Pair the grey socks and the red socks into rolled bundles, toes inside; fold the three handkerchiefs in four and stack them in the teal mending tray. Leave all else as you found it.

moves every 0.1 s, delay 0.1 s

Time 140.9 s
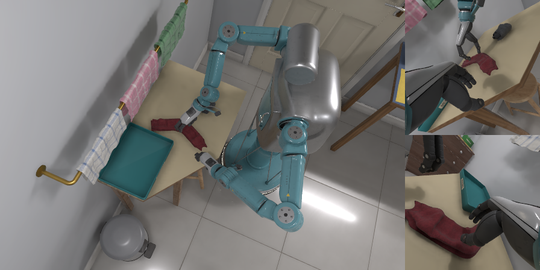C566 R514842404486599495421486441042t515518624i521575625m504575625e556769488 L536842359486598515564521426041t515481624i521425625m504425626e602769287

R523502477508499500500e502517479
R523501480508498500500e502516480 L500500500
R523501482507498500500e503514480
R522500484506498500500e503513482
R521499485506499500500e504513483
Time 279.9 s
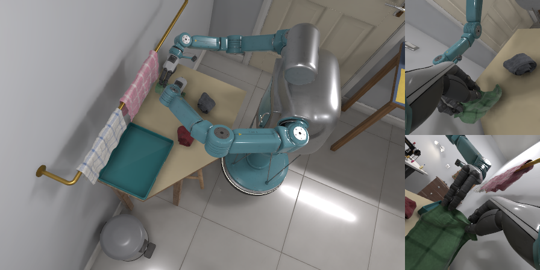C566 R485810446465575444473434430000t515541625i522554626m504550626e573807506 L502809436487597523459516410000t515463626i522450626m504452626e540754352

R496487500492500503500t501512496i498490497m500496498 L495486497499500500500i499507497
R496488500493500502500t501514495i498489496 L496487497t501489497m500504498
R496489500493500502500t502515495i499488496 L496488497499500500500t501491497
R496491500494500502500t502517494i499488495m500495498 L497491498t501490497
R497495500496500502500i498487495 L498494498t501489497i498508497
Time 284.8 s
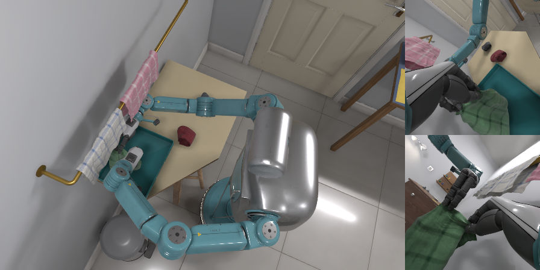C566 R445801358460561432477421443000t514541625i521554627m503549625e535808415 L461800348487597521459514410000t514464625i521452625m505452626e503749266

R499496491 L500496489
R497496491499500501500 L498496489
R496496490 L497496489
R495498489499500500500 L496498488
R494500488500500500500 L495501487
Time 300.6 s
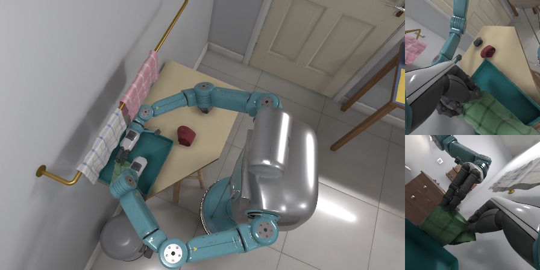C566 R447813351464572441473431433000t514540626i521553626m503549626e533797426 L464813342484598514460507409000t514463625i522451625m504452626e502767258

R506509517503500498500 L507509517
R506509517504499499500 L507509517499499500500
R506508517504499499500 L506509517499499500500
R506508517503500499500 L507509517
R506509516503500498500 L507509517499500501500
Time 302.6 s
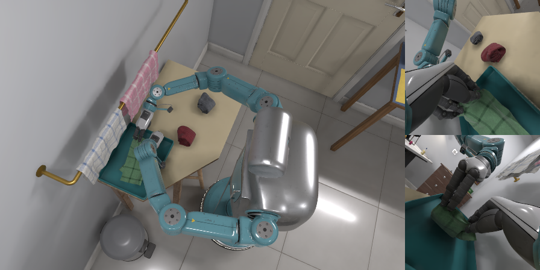C566 R460829384472585455468448421000t514540626i521553626m503549626e547795445 L478829376481598508461500408000t514463625i522451625m504452626e501772286

R505504513t502513496i499490496m501496498 L505504513t502487496m500505498
R504503511501501499500 L504503511t502488496
R502502507 L503502507t502486496
Lt502489497i498506498m501503498
Lt502491497i499505498
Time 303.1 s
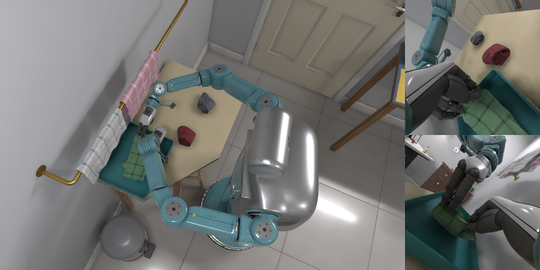C566 R463831390472586457467450420000t515540626i522553626m504549626e550795448 L480830382481598508461500408000t514463625i522452625m504453626e502773291

hold
hold
Rt501510498i499493498m500499499 Lt502490498
Rt501497500i500506501m499510500
Rt501487499i499518501m500522500
Rt501481499i499521500m500524499
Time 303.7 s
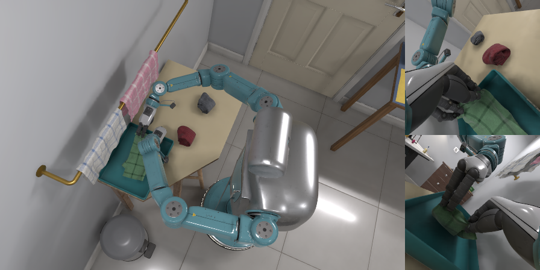C566 R463831390472586457467450420000t515539626i522554627m504554626e549795448 L480831382481598508461500408000t514464626i522452625m504452626e502773291

Rt500483498i499521497
Rt499485499i500512498m500510499
Rt499492499i500505499
Rm500502500
Rt500498500
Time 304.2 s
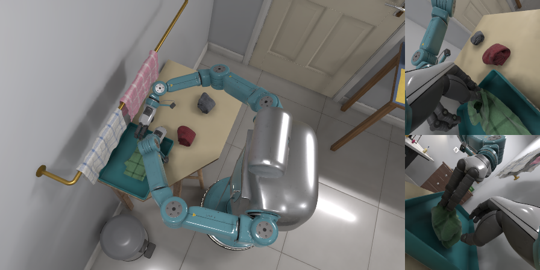C566 R463831390472586457467450420044t515518624i521577625m504577625e549795448 L480831382481598508461500408000t514463626i522452625m504452626e502773291

hold
hold
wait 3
R501499501 L499498498
R501498504499501501500 L498493494502499500500
R501497506497501501500 L497488491503499500500
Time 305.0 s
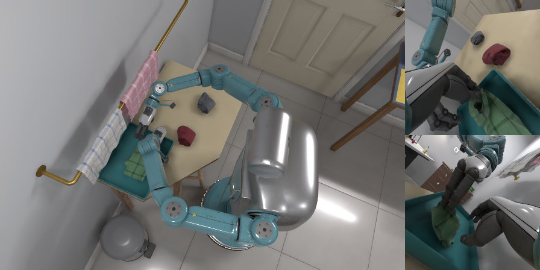C566 R463831390472586457467450420046t515516625i521577625m504577625e550795448 L480830381481598508461500408000t514463626i522452625m504452626e502773291

R502496506496502502500 L497485489504499499500
R503496507496502502500 L497484488504500498500
R503496507496503502500 L496482486505500498500
R503496506496503502500 L495479485505499498500
R504495505495503502500 L495478484505499499500
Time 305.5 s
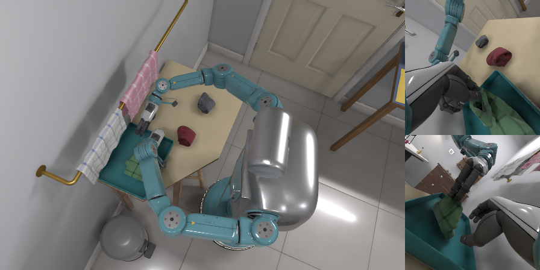C566 R464829393468582453466444424046t515516625i521577625m504577625e553796450 L479822376483597515462508408000t514463626i522452625m504452626e501771282

R504495505494502502500 L495476483505500499500
R504494504494502502500 L495475482506500498500
R505495504494503502500 L495473482506499497500
R505494502494504502500 L495472482506499498500
R506495500494503502500 L495470481506499498500
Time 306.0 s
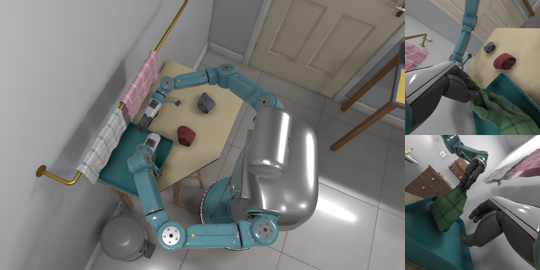C566 R466825395462576447465435432046t515516625i521577625m504577625e559798452 L476809367486596525464518409000t514463626i522452625m504452626e500768270

R506495499494503502500 L495470481506499498500
R505494499494503503500 L495469481507499498500
R506494498494503503500 L496468481507500498500
R506495496494503502500 L496468481506500498500
R506495495494503502500 L496468482506499498500
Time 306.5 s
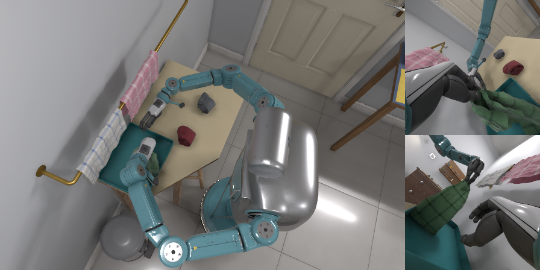C566 R469822394455568442465427442046t515516625i521577625m504577625e565802454 L473793358489593536466530411000t514463626i522452625m504452626e502766259

R507495494494503502500 L496468482506499498500
R507495493495503502500 L496469482506499498500
R506495492495503502500 L496470484505499498500
R506496492495503502500 L496471485505499498500
R506496492495502502500 L497472486505500499500
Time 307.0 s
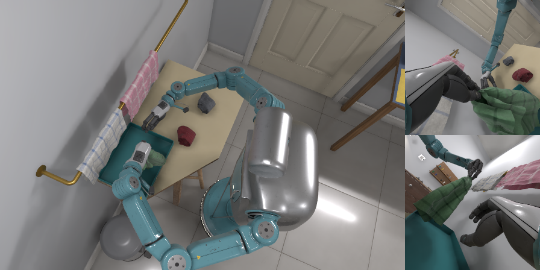C566 R472819391450561438464420451046t515516625i521577625m504577625e570805454 L471776349491589545469541414000t514463626i522452625m504452626e504763252

R506496492496502502500 L497475486504500499500
R505497492496502502500 L498477488504500499500
R504498493496502501500 L498479489504499499500
R503498495497501501500 L498485492
R501498498 L499493497501500499500
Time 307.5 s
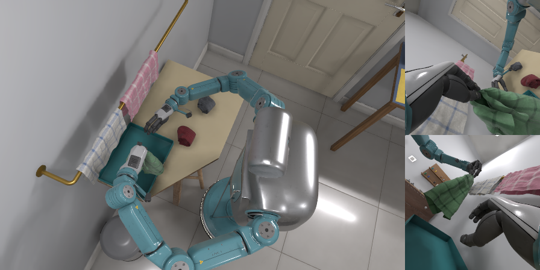C566 R474817387445554436465416459046t515516625i521577625m504577625e574810452 L470763342493585552470548418000t514463626i522452625m504452626e505760248

hold
hold
L500500500
hold
hold
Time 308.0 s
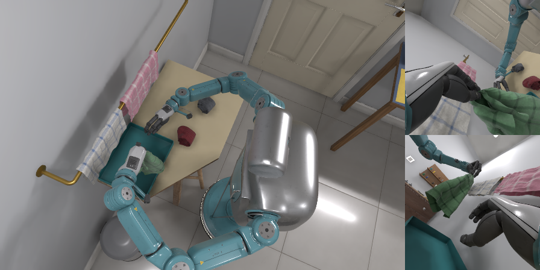C566 R474817386445553436466415460046t515516625i521577625m504577625e574810452 L469761342494585553471549418000t514463626i522452625m504452626e505759248

hold
hold
hold
hold
hold
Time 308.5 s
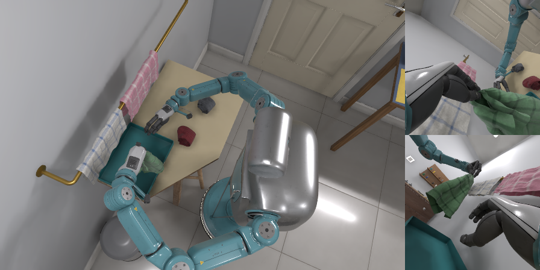C566 R474817386445553436466415460046t515516625i521577625m504577625e574810452 L469761342494585553471549418000t514463626i522452625m504452626e505759248

hold
hold
hold
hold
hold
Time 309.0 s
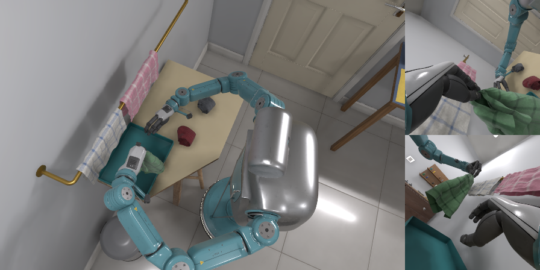C566 R474817386445553436466415460046t515516625i521577625m504577625e574810452 L469761342494585553471549418000t514463626i522452625m504452626e505759248

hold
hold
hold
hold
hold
